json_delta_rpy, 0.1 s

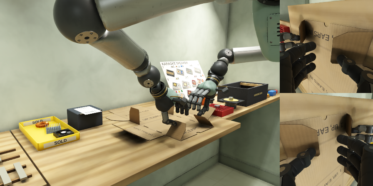R 426 -81 76, -2 68 -73, -3 73 68, 39, tips 0 -29 145, 23 28 146, 0 28 146, -23 28 146. L 422 53 73, 2 -68 -73, -1 73 -68, 39, tips 0 29 145, 23 -27 147, 0 -27 147, -23 -27 147. Base. Camera -105 673 321, 76 -62 -19, -63 -78 0

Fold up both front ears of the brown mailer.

{"left": {"position": {"x": 0.0, "y": -0.2, "z": 0.3}, "thumb": {"thumb_x": 0.0, "thumb_y": -1.2, "thumb_z": -1.0}}}
